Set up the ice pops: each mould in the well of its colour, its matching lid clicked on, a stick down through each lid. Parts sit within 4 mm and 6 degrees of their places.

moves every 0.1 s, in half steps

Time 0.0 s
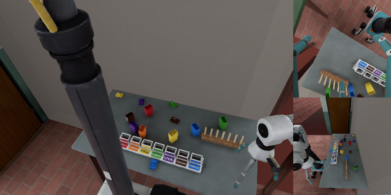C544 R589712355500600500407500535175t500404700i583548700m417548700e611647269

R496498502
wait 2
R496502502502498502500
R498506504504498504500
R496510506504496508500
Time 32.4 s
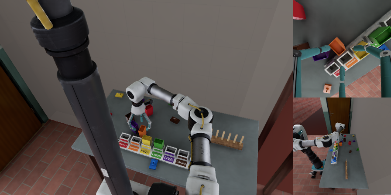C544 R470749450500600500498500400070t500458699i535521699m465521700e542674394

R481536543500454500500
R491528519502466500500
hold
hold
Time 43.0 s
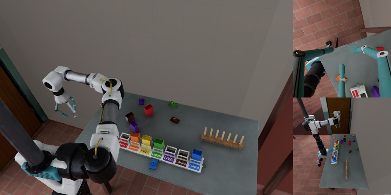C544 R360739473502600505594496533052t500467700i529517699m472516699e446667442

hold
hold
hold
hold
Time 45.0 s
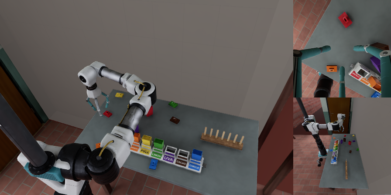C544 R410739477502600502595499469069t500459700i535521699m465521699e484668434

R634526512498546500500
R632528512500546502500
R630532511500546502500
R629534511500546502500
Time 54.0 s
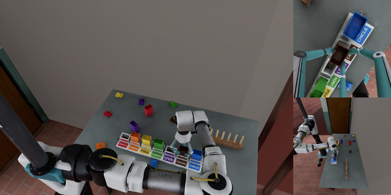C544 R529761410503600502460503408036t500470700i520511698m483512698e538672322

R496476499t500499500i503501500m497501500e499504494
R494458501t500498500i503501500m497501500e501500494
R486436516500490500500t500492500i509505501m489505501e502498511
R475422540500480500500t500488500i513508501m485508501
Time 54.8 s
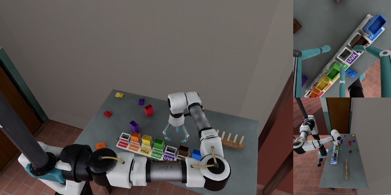C544 R520744427502600502479502402070t500458700i535520700m465521700e541672337

R428482626500464500500e500494643
R428488626500464500500e490494641
R428492626500464500500e483490637
R428496626500466500500
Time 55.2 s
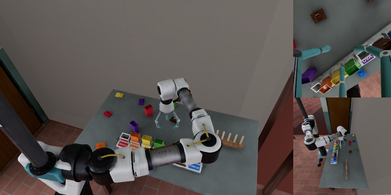C544 R509743447501600501500501400070t500458700i535521699m464521700e540671361

R428502626500466500500
R428504626502466500500
R428508626502464500500
R429512624502464500500
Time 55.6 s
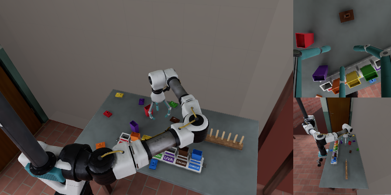C544 R497744468500600501519500402070t500458700i535521699m464521700e533671384

R431518624500464500500
R431522620500466500500
R435526613500466500500
R442530598502466500500
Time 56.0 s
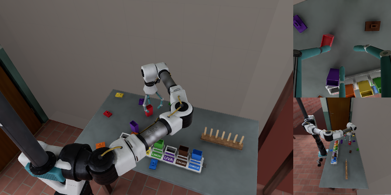C544 R487748488500600499538499408070t500458700i535521699m464521700e522673404

R456532574502464500500
R471532551502466498500
R484522527502476498500
R492510510
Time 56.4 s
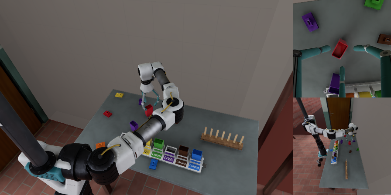C544 R482753497500600500554500416070t500458700i535521699m464521700e513675413

hold
hold
R497498497500500500500
hold
R498508498t500505500i496497500m504497500
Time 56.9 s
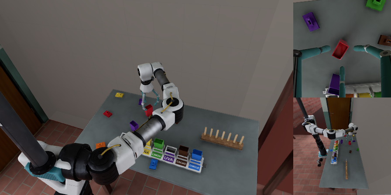C544 R482753497500600500554500416070t500458700i535521699m464521700e513676413

R498526500
R498542500t500505500i496497500m504497500
R496550499t500505500i496498500m505497500
R497544497t500505500i495498500e495518505
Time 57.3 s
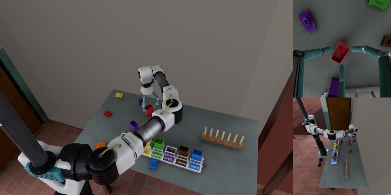C544 R482760497500600500554500416056t500466700i530517700m470517700e513678414

R497534497t500505500i495498500m505498500e498512502
R498520498t500506500i496497500m505498500
Rt500506500i496497500m505497500
Rt500506500i496497500m504497500
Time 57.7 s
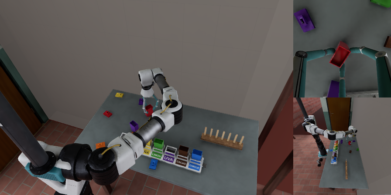C544 R482764497500600500554500416043t500473700i525514700m476514700e512680414

Rt500501500i495498500m504497500
Ri500500499m505497500
Rt500504499i498498499m503498499
Rt500509498i494495498m505496498
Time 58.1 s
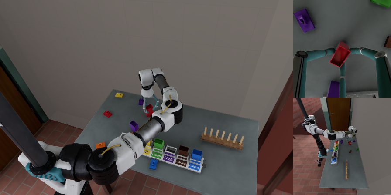C544 R482764497500600500554500416040t500473700i523514699m479513700e512680414

Rt500513496i488492496m510493496
Rt500514496i487490496m512491496
Ri490491497m510490496
Rt500512497i493490498m508489497
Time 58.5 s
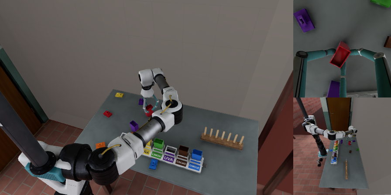C544 R482764497500600500554500416034t500475699i518513698m482513699e512680414

Rm507489497
hold
Ri494489497m506489497
R497494497i491492496m510492496
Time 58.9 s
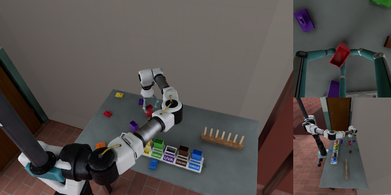C544 R482764497500600500554500416034t500474699i518512699m482512699e512680414

R495478497500504500500
R492460490500510500500
R479438473500522500500m507491497
R463424453500530500500
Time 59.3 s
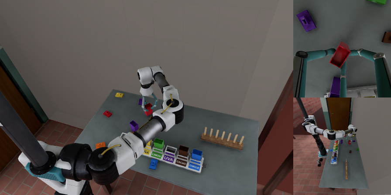C544 R480758495500600500548500412032t500474699i516513698m484513698e513678413

R447414431500536500500
R436414415500540500500i494491498
R428418405498540500500
R423426400498540500500m506490498
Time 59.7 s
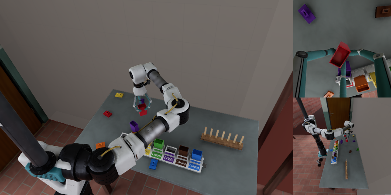C544 R471745482500600501528500404032t500474699i516513698m484513698e519672408

R422432397498540500500
R418442395498540500500
R419450393498542500500e514480481
R415464390498542502500e512482484
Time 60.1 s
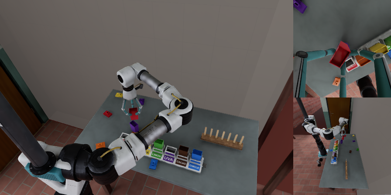C544 R458736465501600500506500400032t500474699i516513698m484513698e521668404

R415484388498540502500
R419510391498540502500i495490498m506489497
R431540410498540500500
R447562431500542500500i492492497m508492497
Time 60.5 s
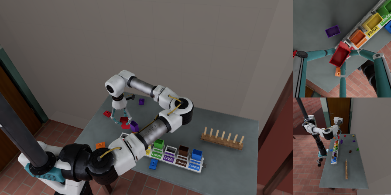C544 R446738449500600500483500401032t500474699i516512698m484512698e522667404

R466570458500542500500
R482562478500538502500
R492540490500528502500
hold
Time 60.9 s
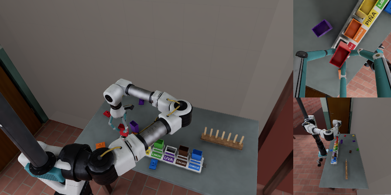C544 R443748445500600500464500407031t500474699i516513698m484513698e521672404

hold
hold
hold
R496514499502500498500
R496528501503500497500
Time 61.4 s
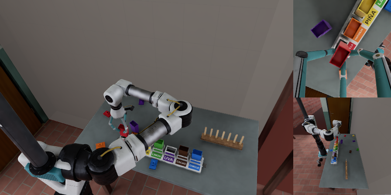C544 R443749445500600500463500407031t500474699i516513698m484513698e521673404

R496542499503500497500
R496544499
R498544500e500514498
R498540500
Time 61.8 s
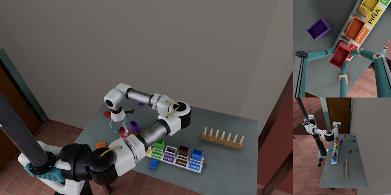C544 R442756445501600501463502407031t500474699i516513698m484513698e520676405

R498530500
R497522497i493491497m507491497
hold
hold
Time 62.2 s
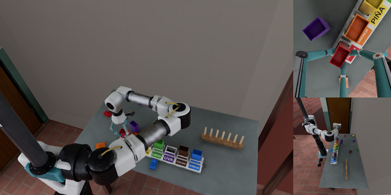C544 R442761445501600501463502407031t500474699i516513698m484513698e520677405

R498500498
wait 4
R498498500
hold
hold
Rt500506499i497496499m503495499
Rt500500501i500500501m500500501
Rt500499500i501500500m499500500
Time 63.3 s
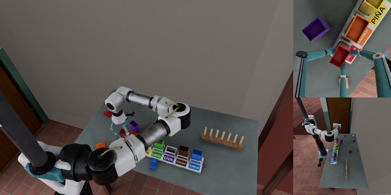C544 R443761445501600502463502407034t500472700i517514699m484514699e520677405

R498494500t500499500i501500500m499501500
R498482500t500498499i502501499m498501499
R498464500500498500500t500498500i503501500m497501500
R505444507500490500500t500492499i510504500m490504500
R513432517500478500500t500487500i515506501m485506501
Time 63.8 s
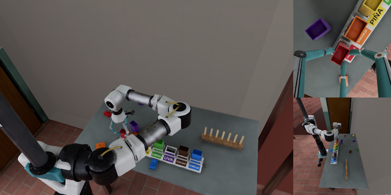C544 R443757445501600501464502407043t500468699i521516698m479516699e521675405

R527434536500466500500t500490500i514505501m486505501
R540448551498460500500
R549468566498456500500i504501500m496501500
R552484570498456500500
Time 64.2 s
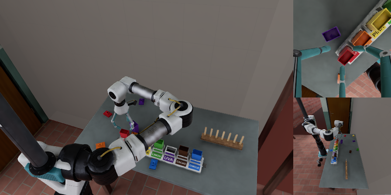C544 R449748453501600501483501401069t500459699i535521699m465521700e522672403

R553504569500456500500i501500500
R548520561500456500500
R535532546500454500500
R522536529500456500500
